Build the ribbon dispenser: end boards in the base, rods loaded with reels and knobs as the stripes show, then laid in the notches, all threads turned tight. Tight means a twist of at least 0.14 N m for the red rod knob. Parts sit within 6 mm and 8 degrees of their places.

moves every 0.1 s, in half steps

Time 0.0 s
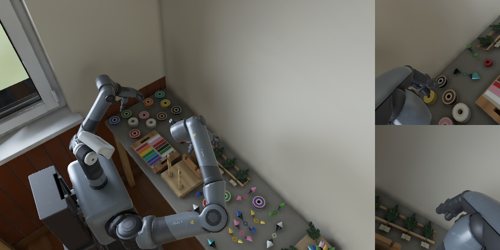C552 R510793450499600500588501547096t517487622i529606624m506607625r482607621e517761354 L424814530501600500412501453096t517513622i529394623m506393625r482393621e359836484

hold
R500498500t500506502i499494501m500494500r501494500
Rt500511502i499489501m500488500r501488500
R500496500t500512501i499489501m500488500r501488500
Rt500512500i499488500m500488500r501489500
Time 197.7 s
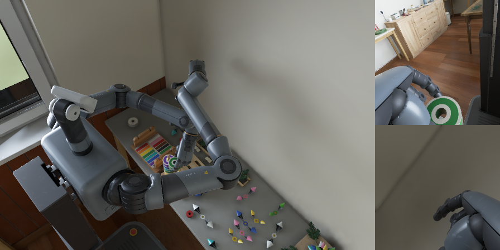C552 R503743508503590544505456590048t517502624i527590625m506544575r487540566e525730380 L484807437465594500499499600035t516490624i526422625m506455563r486457556e421759495

L536524501499490504500
L516518502
hold
hold
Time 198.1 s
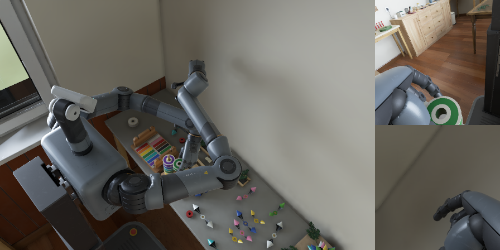C552 R503743508503590544505456590048t517502624i527590625m506544575r487540566e525730380 L487810437464593499495500600035t516490624i526422625m506455563r486457556e424760491

hold
L500508500
L500516500500500498500t505479498
L500522498
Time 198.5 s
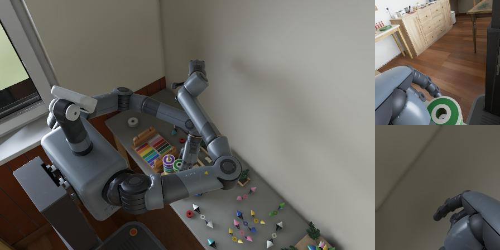C552 R503743508503590544505456590048t517502624i527590625m506544575r487540566e525730380 L487813437464593499495500600035t517490624i526422625m506455563r486457556e424760491

L500530500
L498536500e503506494
L498540500
L500544500
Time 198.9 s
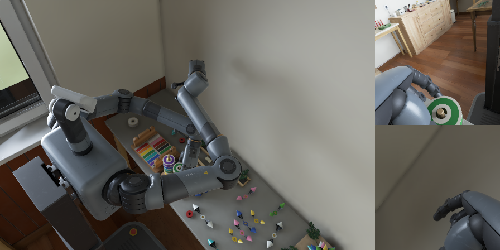C552 R503743508503590544505456590048t517502624i527590625m506544575r487540566e525730380 L487821437464593499496499600035t518490624i526422625m506455563r486457556e424762490

L500548500
L500546500
L500542500t502484498i499516497
L500534500t500495500i499505500
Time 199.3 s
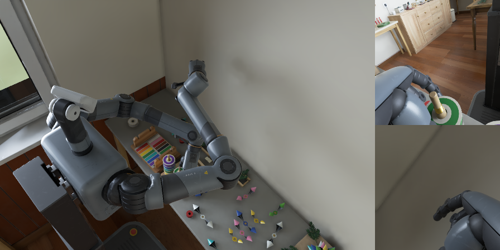C552 R503743508503590544505456590048t517502624i527590625m506544575r487540566e525730380 L487831437464593499495500600035t517490624i526422625m506455563r486457556e424766487

L500522500t500501500i500499500
L500510500t500501500i500499500
Lt500501500i500498500
Lt500502500i500498500
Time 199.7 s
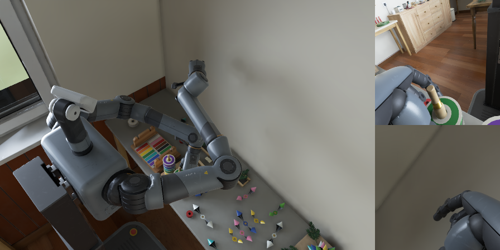C552 R503743508503590544505456590048t517502624i527590625m506544575r487540566e525730380 L487833437464593499496499600039t517493624i527420625m506455563r486457556e425767485

L498500500t501505500i501493500m500500502r500501502
Lt500507500i501491500m500501506r500501505
Lt500504500m500502507r500503506
Lm500501507r500502506
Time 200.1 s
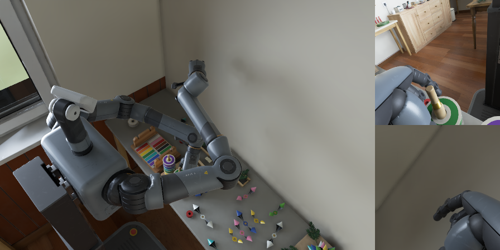C552 R503743508503590544505456590048t517502624i527590625m506544575r487540566e525730380 L487833437465593499495499600048t517498624i527411625m506457570r487460562e424767486

L500496500m500500506r500501505
L500476500r500500504
L500452500
L500430498
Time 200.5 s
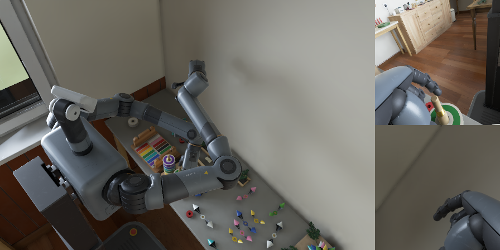C552 R503743508503590544505456590048t517502624i527590625m506544575r487540566e525730380 L487826437465594499495499600048t517498624i527410625m506456574r487460566e424766487

L497418495e498466526
L486424486
L471438475
L457460461
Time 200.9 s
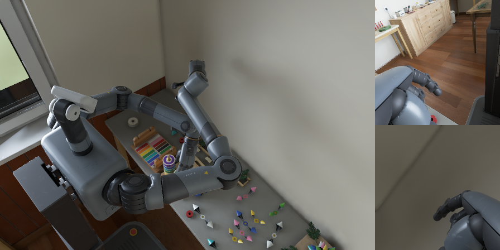C552 R503743508503590544505456590048t517502624i527590625m506544575r487540566e525730380 L483811433465594499495499600048t517498624i527410625m506456574r487460566e422760493

L449480450
L449494450
L457498461
L477500478
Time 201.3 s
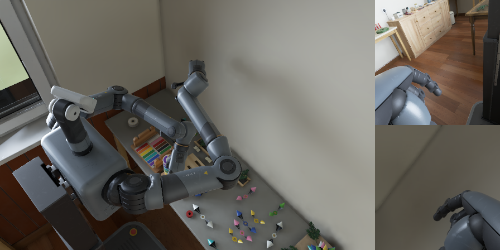C552 R503743508503590544505456590048t517502624i527590625m506544575r487540566e525730380 L473809424465594499496499600048t517498624i527410625m506456574r487460566e417762495

hold
hold
L500500500
B500500499
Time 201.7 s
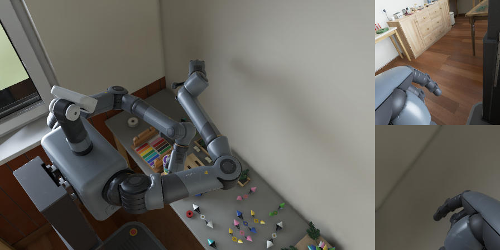C552 R503743508503590544505456590048t517502624i527590625m506544575r487540566e525730380 L473809423464593499496499600048t517498624i527410625m506456574r487460566e417762495

B500500489
B500500472
R503500496 L502500498 B500500453
R507500493 L505500495 B500500442
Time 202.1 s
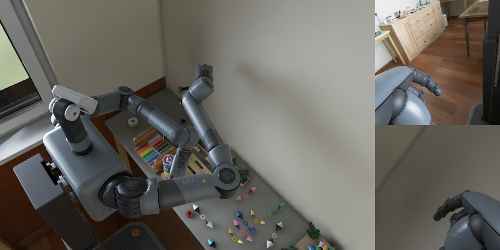C552 R514744498507590543514456589048t517502624i527590625m506544575r487540566e525730370 L475809417465593502505500600048t517498624i527410625m506456574r487460566e425762494

B500500439
B500500443
B500500455
B500500473
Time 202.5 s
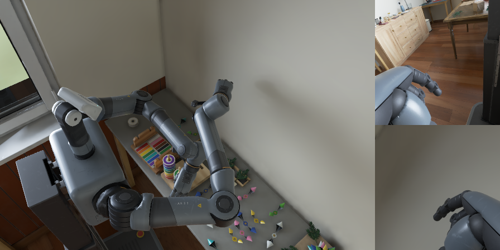C552 R531743477514590542528456585048t517502624i527590625m506544575r487540566e520730349 L480809403465593508521499598048t517498624i527410625m506456574r487460566e443762488

R495500507 B500500491
R495500507 L497500506
hold
hold
